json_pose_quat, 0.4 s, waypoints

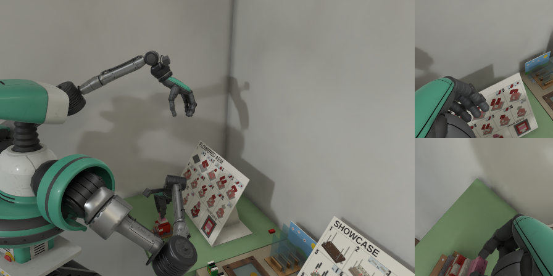R 433 -149 90, 1 3 -100, 49 87 3, 9, tips 16 30 124, 15 64 126, 7 45 63, -10 43 56, -22 42 50. L 509 -197 500, -27 -22 -94, -82 57 10, 45, tips 15 -17 124, 21 -77 125, 4 -77 125, -13 -77 122, -28 -80 109. Base. Camera -427 -862 878, 79 47 -38, 52 -85 3
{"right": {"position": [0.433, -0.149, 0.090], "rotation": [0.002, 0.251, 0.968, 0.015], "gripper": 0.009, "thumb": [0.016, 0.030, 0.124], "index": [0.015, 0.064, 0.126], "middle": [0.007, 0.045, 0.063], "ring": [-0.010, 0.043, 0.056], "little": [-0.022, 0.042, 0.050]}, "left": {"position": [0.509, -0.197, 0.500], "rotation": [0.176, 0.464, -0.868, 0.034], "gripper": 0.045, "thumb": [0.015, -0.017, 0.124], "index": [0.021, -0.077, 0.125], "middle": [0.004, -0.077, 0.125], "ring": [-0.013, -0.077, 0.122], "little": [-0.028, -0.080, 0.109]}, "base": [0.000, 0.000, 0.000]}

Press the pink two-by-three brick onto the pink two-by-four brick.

{"right": {"position": [0.435, -0.148, 0.085], "rotation": [0.001, 0.248, 0.969, 0.015], "gripper": 0.000, "thumb": [0.016, 0.041, 0.121], "index": [0.017, 0.053, 0.122], "middle": [0.007, 0.045, 0.062], "ring": [-0.011, 0.043, 0.056]}, "left": {"index": [0.021, -0.078, 0.125], "little": [-0.028, -0.079, 0.109]}}
